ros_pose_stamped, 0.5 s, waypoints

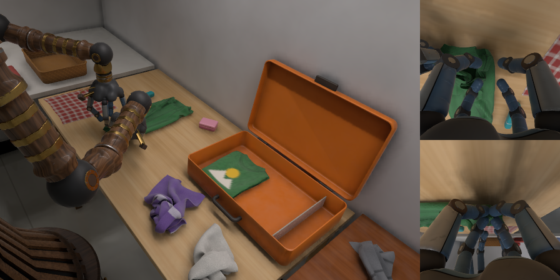R 515 71 35, -1 55 -83, -71 58 39, 7, tips 0 -14 174, 12 -2 173, 0 13 173, -14 -1 173. L 510 183 58, 0 1 -100, -86 52 0, 49, tips 0 35 179, 35 0 179, 0 -35 179, -35 0 179. Base. Camera 101 -931 850, 52 59 -61, 79 -61 8
right_pose: {position: {x: 0.5150, y: 0.0708, z: 0.0355}, orientation: {x: -0.373, y: 0.882, z: 0.268, w: 0.107}}
right_gripper: {position: 0.0073}
right_thumb: {thumb_x: 0.0000, thumb_y: -0.0140, thumb_z: 0.1739}
right_index: {index_x: 0.0121, index_y: -0.0019, index_z: 0.1731}
right_middle: {middle_x: -0.0005, middle_y: 0.0129, middle_z: 0.1732}
right_ring: {ring_x: -0.0137, ring_y: -0.0011, ring_z: 0.1730}
left_pose: {position: {x: 0.5104, y: 0.1826, z: 0.0582}, orientation: {x: -0.492, y: 0.871, z: 0.002, w: 0.002}}
left_gripper: {position: 0.0495}
left_thumb: {thumb_x: 0.0000, thumb_y: 0.0345, thumb_z: 0.1790}
left_index: {index_x: 0.0349, index_y: 0.0001, index_z: 0.1790}
left_middle: {middle_x: 0.0003, middle_y: -0.0345, middle_z: 0.1792}
left_ring: {ring_x: -0.0347, ring_y: 0.0001, ring_z: 0.1787}
base: {forward: 0.0000, left: 0.0000, turn_left: 0.000}

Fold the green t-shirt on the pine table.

right_pose: {position: {x: 0.5146, y: 0.0711, z: 0.0348}, orientation: {x: -0.373, y: 0.882, z: 0.268, w: 0.106}}
right_gripper: {position: 0.0000}
right_thumb: {thumb_x: 0.0000, thumb_y: -0.0015, thumb_z: 0.1660}
right_index: {index_x: -0.0083, index_y: -0.0005, index_z: 0.1592}
right_middle: {middle_x: 0.0004, middle_y: -0.0081, middle_z: 0.1591}
right_ring: {ring_x: 0.0061, ring_y: -0.0001, ring_z: 0.1606}
left_pose: {position: {x: 0.5104, y: 0.1830, z: 0.0533}, orientation: {x: -0.492, y: 0.871, z: 0.002, w: 0.002}}
left_gripper: {position: 0.0496}
left_thumb: {thumb_x: 0.0000, thumb_y: 0.0352, thumb_z: 0.1790}
left_index: {index_x: 0.0350, index_y: 0.0001, index_z: 0.1789}
left_middle: {middle_x: 0.0003, middle_y: -0.0347, middle_z: 0.1792}
left_ring: {ring_x: -0.0348, ring_y: 0.0001, ring_z: 0.1787}
base: {forward: -0.0002, left: 0.0000, turn_left: 0.000}
